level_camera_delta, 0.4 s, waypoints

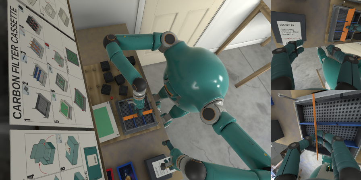R 123 928 266, 9 93 -35, -27 36 89, 0, tips 0 -8 146, 12 8 147, -12 9 146. L 245 818 44, -13 94 30, -28 -33 90, 67, tips 0 43 145, 12 -42 147, -12 -42 147. Base. Camera 1004, 10 91 41, 99 -11 0

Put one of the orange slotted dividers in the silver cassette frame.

R500503499500500501500t500511495i500490496m500492497 L500500500500500500499t500500500i500500500m500500500 B500500500
